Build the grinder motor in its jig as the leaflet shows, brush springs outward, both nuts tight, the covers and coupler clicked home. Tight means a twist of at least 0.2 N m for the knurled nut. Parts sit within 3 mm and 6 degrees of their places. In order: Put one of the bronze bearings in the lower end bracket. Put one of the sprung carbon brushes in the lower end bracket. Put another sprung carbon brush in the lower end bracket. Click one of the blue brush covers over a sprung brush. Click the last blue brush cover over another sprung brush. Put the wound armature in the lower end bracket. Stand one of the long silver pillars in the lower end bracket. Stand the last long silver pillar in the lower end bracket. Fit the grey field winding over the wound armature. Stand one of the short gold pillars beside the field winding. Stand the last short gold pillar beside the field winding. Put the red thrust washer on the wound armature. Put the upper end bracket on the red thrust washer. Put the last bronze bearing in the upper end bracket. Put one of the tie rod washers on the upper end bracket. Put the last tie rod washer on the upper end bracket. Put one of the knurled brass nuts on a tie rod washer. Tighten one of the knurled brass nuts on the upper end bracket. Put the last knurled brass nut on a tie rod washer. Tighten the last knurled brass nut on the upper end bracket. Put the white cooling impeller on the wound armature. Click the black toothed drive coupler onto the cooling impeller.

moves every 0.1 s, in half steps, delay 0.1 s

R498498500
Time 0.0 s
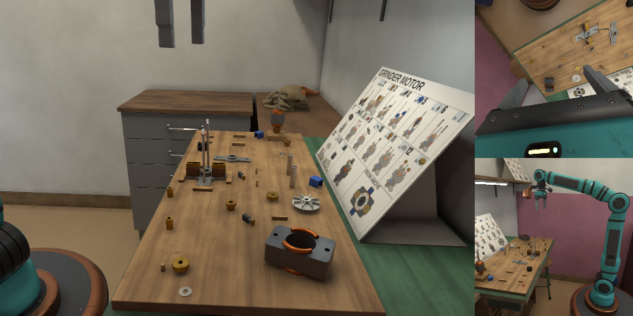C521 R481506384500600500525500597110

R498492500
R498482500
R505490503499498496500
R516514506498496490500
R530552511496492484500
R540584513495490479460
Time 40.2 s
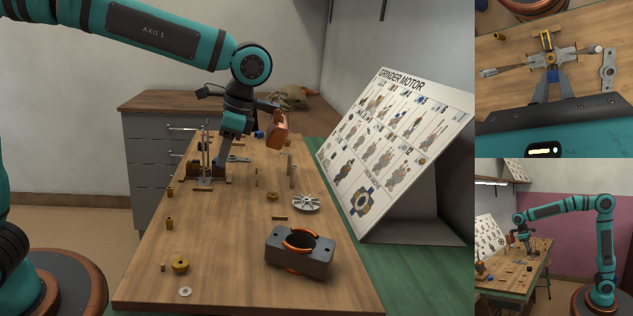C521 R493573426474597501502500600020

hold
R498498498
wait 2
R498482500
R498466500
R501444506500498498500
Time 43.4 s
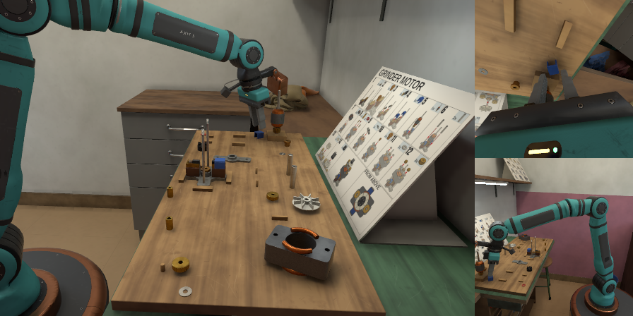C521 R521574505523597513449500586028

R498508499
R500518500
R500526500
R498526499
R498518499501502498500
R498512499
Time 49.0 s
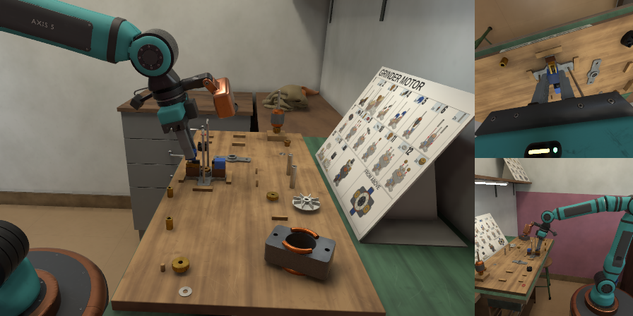C521 R477568426527596511502488599020

R498508498502502498500
R500506500
R500506500500502500500
R498506500
R498506500
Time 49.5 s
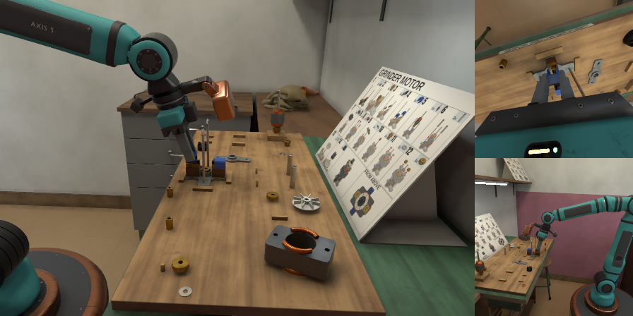C521 R477570425528595511503488599020

R498504502
R498502504
R498500504
R498500504498500500500
R498498504494500500500
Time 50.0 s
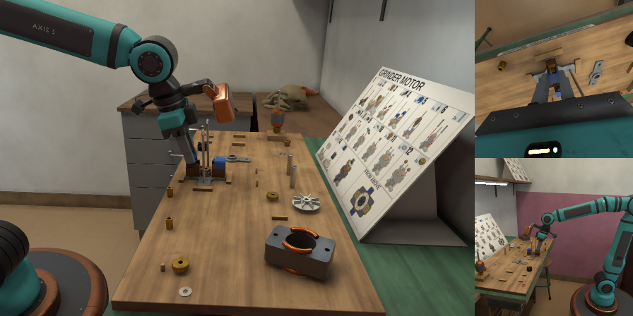C521 R477571426528596510504488599020

R498500504488500499500
R498500502482500501500
R498502500484500501500
R500504498488500501500
R498502498494500500500
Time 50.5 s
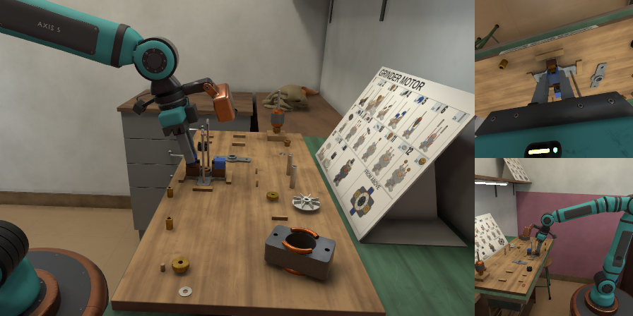C521 R477572426527596502504497600020

hold
R498498500
hold
hold
R498504500
R498510500
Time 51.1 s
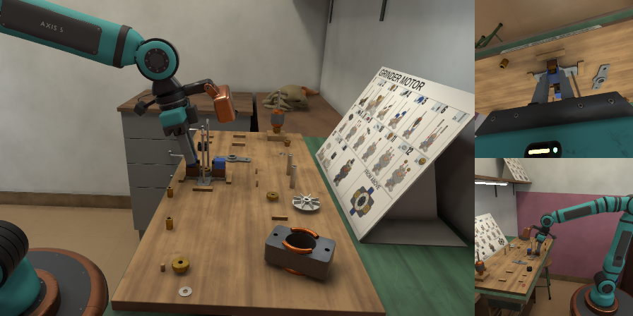C521 R477572426527596499504500600020

R498516500
R498514500
R498518500
hold
R498518498
R498516498
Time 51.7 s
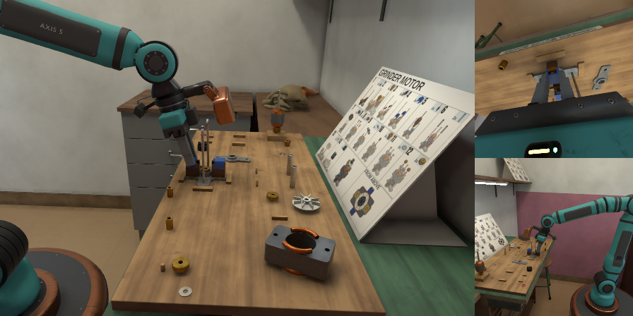C521 R477574426528596499504500600020

R498508498
R498500498
R498498498
hold
R498498500
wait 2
R498498500500500500510
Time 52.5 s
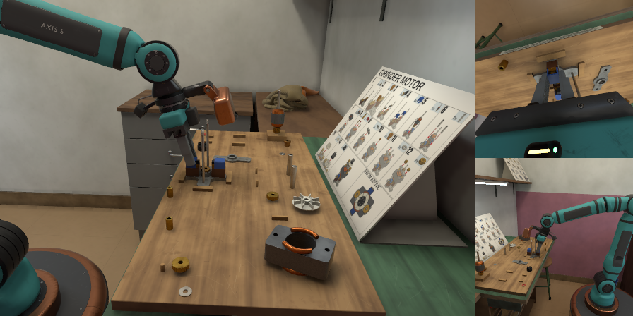C521 R477574426527596499503500600020

R498498500500500500508
hold
hold
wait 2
R498480500
R498462502
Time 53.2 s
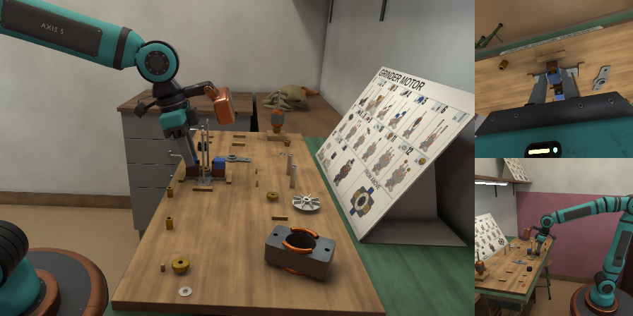C521 R477574426527596499503500600028

R497444510
R501436526500500502500
R505434558500500504500
R511440591500500506500
R519446613502500508500
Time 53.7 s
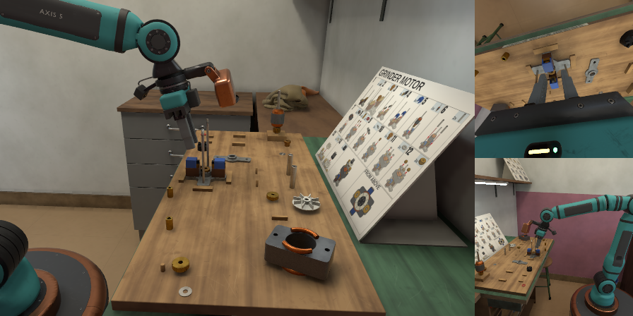C521 R477563430526597499503500600028

R527452619502500510500
R537454620502500510500
R544458620502500510495
R553460616502500510500
R559462614502500510500
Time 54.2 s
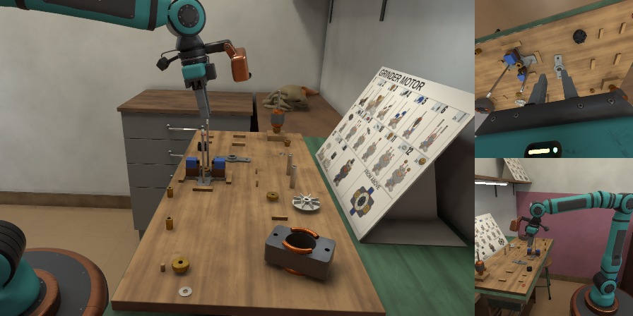C521 R484552456519598499504500600023

R568464607502500510500
R575466603502500510500
R581468597502500510500
R588470592502500510500
R594474586502500510500
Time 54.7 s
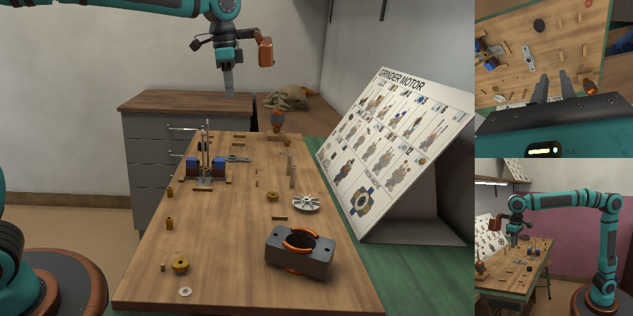C521 R499544480511599499504500600023

R598476579502500508500
R605480571502500508500
R607484562502500508500
R599494550500500508500
R585504536500500506500
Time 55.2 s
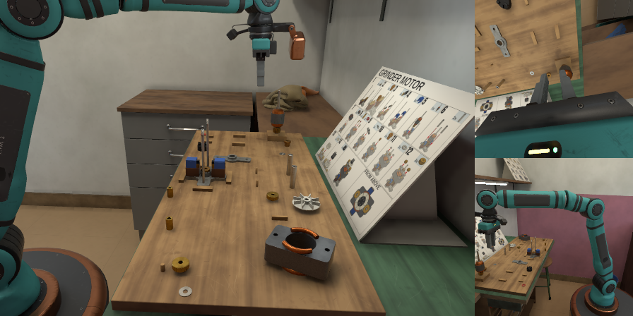C521 R522539498504600500504500600023

R557512520500500504500
R532514509
R512510502
hold
hold
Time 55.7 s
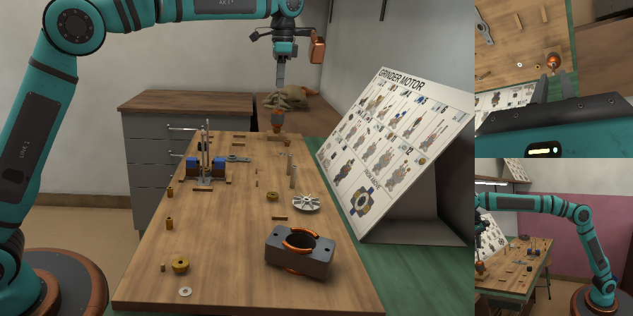C521 R535542504501600500504500600023

hold
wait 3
R498496496
hold
hold
hold
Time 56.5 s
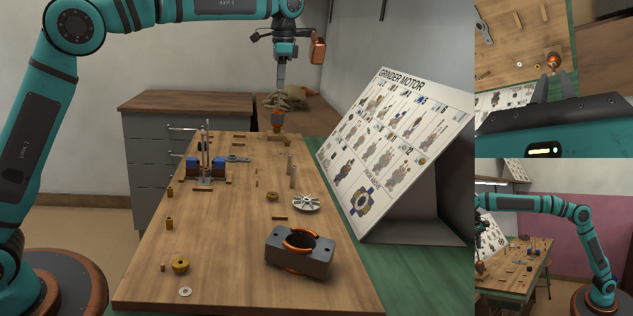C521 R535542503501600500504500600023

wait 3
R498506500
R498518498
R498530498
R496536498
R496534498
R496530498
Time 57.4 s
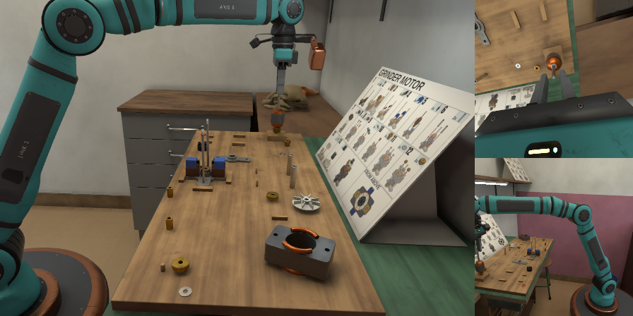C521 R535547503501600500504500600023

R498520498
R498512498
R498504500
R498500498
hold
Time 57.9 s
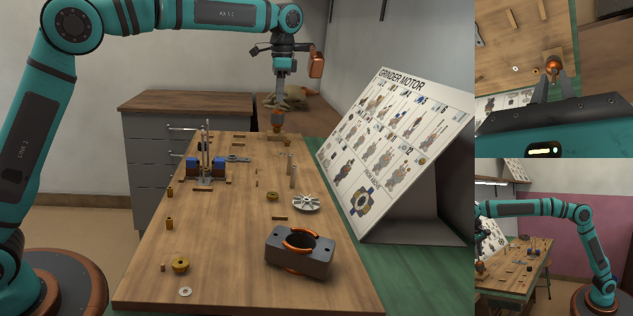C521 R535552503501600500504500600023

R498498498500500500477
hold
hold
hold
hold
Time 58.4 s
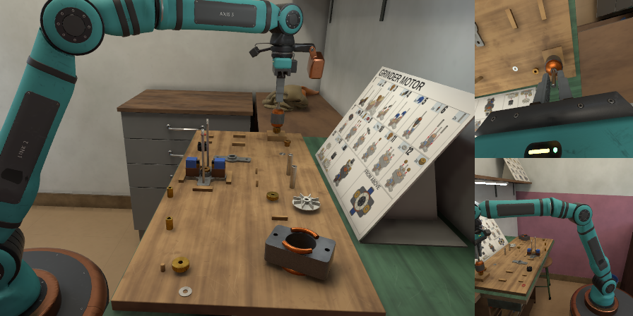C521 R535553503501600500504500600008

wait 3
R498490498
R498482498
R498470498
R496458498
R496446498
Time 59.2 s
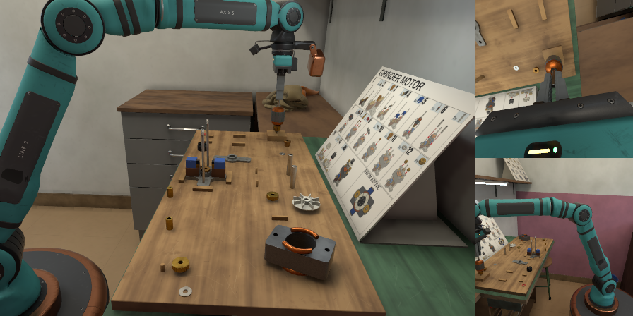C521 R535550503501600500504500600008

R498434494
R499432472
R500438444
R495446412
R488448394
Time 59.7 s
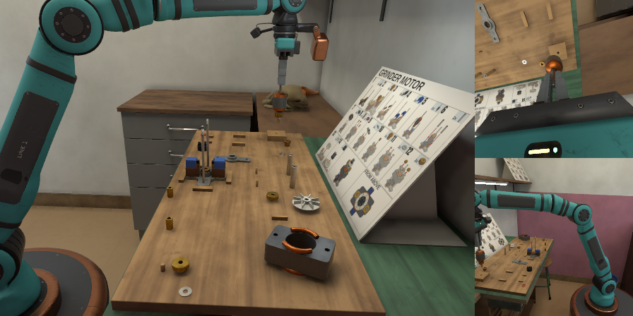C521 R535538497501600500504500600008

R480452383
R472456381
R464460381
R454464382
R446466386
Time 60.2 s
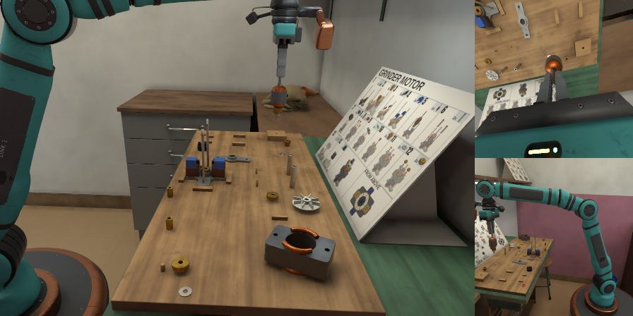C521 R530529472501600500504500600008

R438470388
R430472392
R422476397
R414480403
R409484409
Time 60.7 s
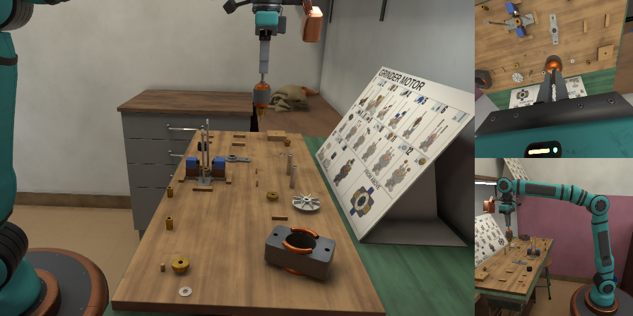C521 R516524448501600500504500600008

R403490415
R397498424
R394512432500500498500
R398526442
R421546461
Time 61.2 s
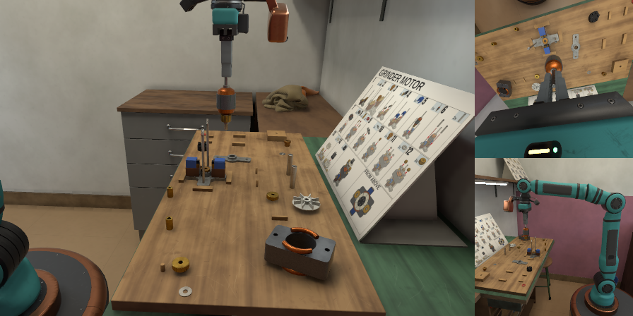C521 R494525430502600500504500600008

R449564478
R476576491
R490576496
R494556498
R496536500
